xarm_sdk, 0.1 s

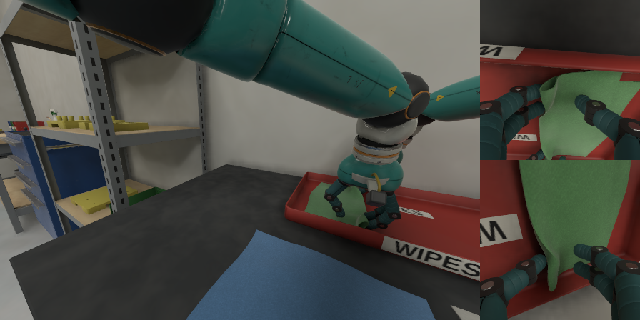R 682 -299 34, 31 25 -92, 42 83 36, 30, tips 0 -24 146, 12 24 147, -12 23 146. L 521 -210 33, 29 -14 -95, 43 90 0, 34, tips 0 26 145, 12 -25 146, -12 -25 146. Base. Head 5 15. Camera 201 8 234, 96 8 -26, 9 -100 0
right.set_servo_cartesian([682.3, -299.1, 34.1, 158.3, 9.0, 149.7])
right.set_gripper_position(205)
right.move_thumb(0.0, -24.2, 145.8)
right.move_index(11.5, 23.5, 146.9)
right.move_middle(-11.5, 22.9, 146.4)
left.set_servo_cartesian([520.5, -209.7, 32.9, -179.7, 18.5, 154.8])
left.set_gripper_position(228)
left.move_thumb(0.0, 25.8, 145.4)
left.move_index(11.5, -25.2, 146.4)
left.move_middle(-11.5, -25.0, 146.3)
base.move(0.0, 0.0, 0.0)
head.move(5.0, 15.0)

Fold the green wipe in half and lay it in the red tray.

right.set_servo_cartesian([680.6, -302.3, 38.6, 158.3, 9.0, 149.7])
right.set_gripper_position(200)
right.move_thumb(0.0, -24.7, 146.0)
right.move_index(11.5, 22.7, 146.2)
right.move_middle(-11.5, 22.8, 146.5)
left.set_servo_cartesian([519.3, -212.8, 37.4, -179.7, 18.5, 154.8])
left.set_gripper_position(229)
left.move_index(11.5, -24.9, 147.0)
left.move_middle(-11.5, -25.2, 146.9)
base.move(0.0, 0.1, 0.0)
